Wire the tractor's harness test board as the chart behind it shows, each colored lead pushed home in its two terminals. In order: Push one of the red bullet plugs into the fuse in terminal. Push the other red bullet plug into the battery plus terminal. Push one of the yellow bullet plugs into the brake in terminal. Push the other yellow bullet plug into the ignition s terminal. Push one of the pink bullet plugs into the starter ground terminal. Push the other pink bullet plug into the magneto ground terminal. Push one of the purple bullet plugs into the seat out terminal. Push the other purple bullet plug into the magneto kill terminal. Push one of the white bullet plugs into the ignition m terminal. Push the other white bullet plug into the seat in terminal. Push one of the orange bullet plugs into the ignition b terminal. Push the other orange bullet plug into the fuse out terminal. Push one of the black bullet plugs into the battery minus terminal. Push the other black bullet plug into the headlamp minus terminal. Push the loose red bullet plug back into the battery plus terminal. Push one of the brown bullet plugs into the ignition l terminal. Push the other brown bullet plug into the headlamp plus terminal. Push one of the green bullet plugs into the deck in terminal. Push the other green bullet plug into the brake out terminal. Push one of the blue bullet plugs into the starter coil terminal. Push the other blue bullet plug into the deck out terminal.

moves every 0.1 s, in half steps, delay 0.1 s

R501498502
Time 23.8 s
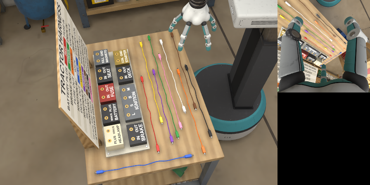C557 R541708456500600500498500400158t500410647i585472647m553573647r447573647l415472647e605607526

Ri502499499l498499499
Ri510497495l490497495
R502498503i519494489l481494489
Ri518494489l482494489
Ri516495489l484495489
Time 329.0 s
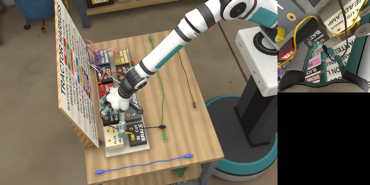C557 R453766401447584490418446484021t500482647i613464629m511515646r489515647l388464629e564655440

hold
Rr516498495
R502500503m484497494
R500506500
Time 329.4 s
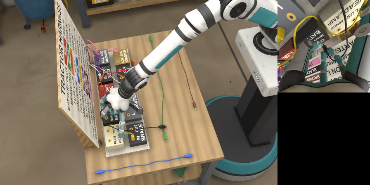C557 R453766401447584490418446484021t500482647i613464629m511515647r489515647l388464629e564655440

R496514498
R496514498m484497493
R498508501r516498494
R502506503
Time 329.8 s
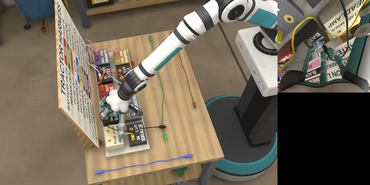C557 R452769401447584490418446484021t500482647i613463629m511515647r489515647l388464629e562657440

R503508505r517498494
R505508504m483497493
R508506504
R508504504504500488500m483496493
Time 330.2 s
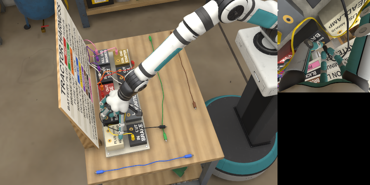C557 R452769401446584489418445484021t500482647i613464629m511515647r489515647l388464629e563657440

R505502504505500475500r516497493
R503502505506500469500m483495492
R505502504506500467500m482495492r517497493
R504502502508500466500
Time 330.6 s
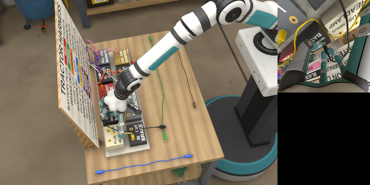C557 R453769401464593493409463482021t500482647i613464629m511515647r489515647l388464629e559662439

R504498502506500467500r517496493
R504498502505500465500
R504498502506498467500m482495492
R504500502504498478500
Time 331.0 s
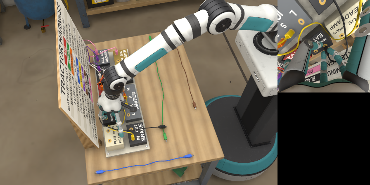C557 R453768401484599497403484481021t500482647i613463629m511515647r489515647l388464629e552675438

hold
R508502504r517495492
Rm481495492
Rr518495492
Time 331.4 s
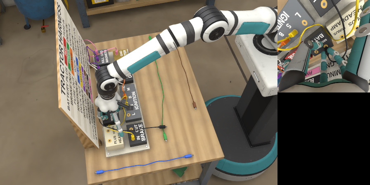C557 R454768401490600498402490480021t500482647i613463629m511515647r489515647l388464629e552677438

hold
Rm481495491
R504504502r518495491
R504506502r518494491
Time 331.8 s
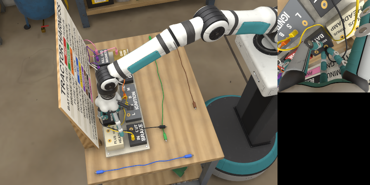C557 R454768401490600498402490481021t500482647i613463629m511514647r489515647l388464629e551677438

R505508504m481495491
hold
R508508504
Rr519495491
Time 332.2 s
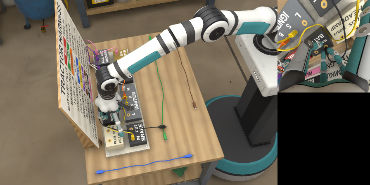C557 R454769401490599498402490480020t500482647i613463629m511514646r489514647l388464629e552677438

R507510503
R505510504
hold
hold
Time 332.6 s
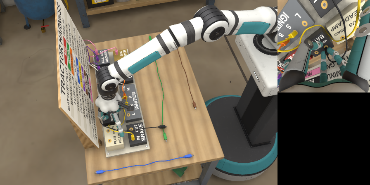C557 R454769401490599498402490480020t500482647i613463629m511514646r489514646l388464629e552677438

R505510504r519495492
R505512504m480496492
R503514505r520495492
R503516505m480497492
R505516504
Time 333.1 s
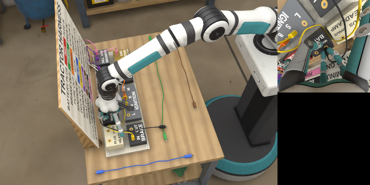C557 R454769401490599498402490480019t500482647i613463629m511513646r489513646l388464629e551678438

R505516504r520496492
R505518504
Rm480498493r520497492
R507514503m480499493
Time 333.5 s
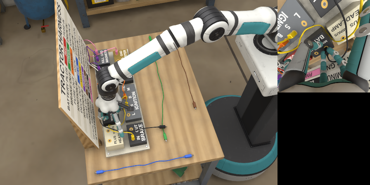C557 R454771401490599498402490480019t500482647i613463629m511513646r489513646l388464629e551678438

R508512504
hold
Rm479499493
Rr521497492
Rm479500493
hold
Rr521497492
R505510504
R505504504r521498491
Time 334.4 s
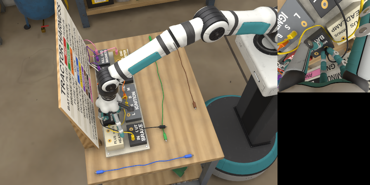C557 R454770401490599498402490480019t500482647i613464629m511514647r489514647l388464629e551678438

R505498504
R505496504m479500492
R505494504
hold
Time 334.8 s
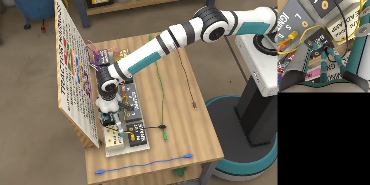C557 R454770401491600498402491480021t500482647i613463629m511515647r489516647l388464629e551677438

hold
Rm478498491r521495490
hold
Rt500499500m479499491r521496490
R508502504t500495500m481502491r518499490
R516508506t500492500m484505491r516502491
R516508506t500489500m487508491r512505491
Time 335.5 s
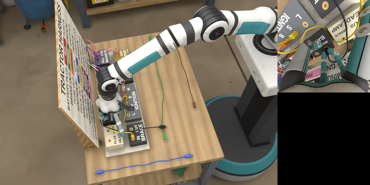C557 R455770401491600498402491480026t500479647i613464629m511518647r489518647l388464629e552676438

R513506505t500489500m490510492r509507492
R511504505t500489500m493511494r506509493
R511500505t500491500m494512495r505509495
R509498506m495511497r502506497
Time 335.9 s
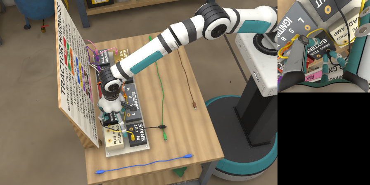C557 R458772402491600498402491480052t500465647i613464629m512531642r489531642l388464629e553674438

R508498504m496508499r500503499
R508498504m497505501r499501501
R509498506m498503502r498500502
R509498506m500501503r497499503
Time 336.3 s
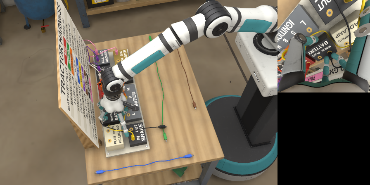C557 R459772402491600498402491480061t500462647i613464629m512537642r487536642l388464629e554672438

R509500506m501500503r496498503
R508502504m502498502r493496503
Rm502497502r494496502
Ri499499501m502496501
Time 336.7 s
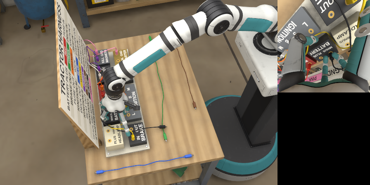C557 R460772403491600498402491481062t500462647i613464629m515538646r481533646l388464629e554671438

R504498502m506494501
R506496501m506495500r499499500
R506490501m505496500
R505476504500500500500
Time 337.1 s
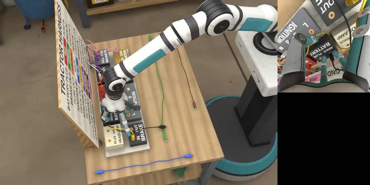C557 R461772403491600498402491481060t500462647i613463629m521532647r478531646l388464629e555670438

R505468504
R504476502
Ri501500500
hold
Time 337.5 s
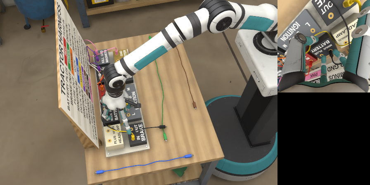C557 R461767403491600498402491481060t500462647i612463630m522531647r478531646l388464629e556668439

hold
R502476503501500494500t500502500m499498500r501499500
R504452502503500486500t500505500m497496500r503496500
R508432502502500484500t500505500m497496500r505493500
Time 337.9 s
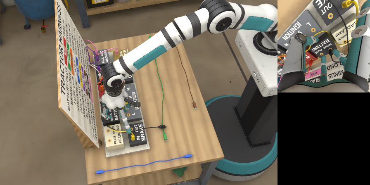C557 R462762403496600499402496481057t500464647i612463630m521529647r478530646l388464629e555669439

R519422499503500486500t500505500i501500499m497496500r503496500
R542426494504502485500t500505500m497496500r503496500
R563446489503502483500t500505500m497496500r502497500
R575482486502500484500t500508497i500501500m496494498r505494498l501500501
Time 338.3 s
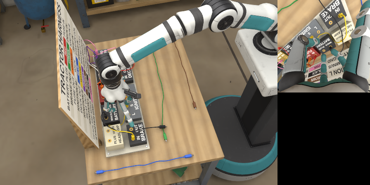C557 R470748401507600502402508482044t500470647i611464631m518525647r482524647l388464629e558664438

R580514487502500484500t500501500i501500499m499499500r501499500l499500500
R580538487503500483500i503499497m500499500
R578548486503500483500m501501501r499501501
R574554488503500483500
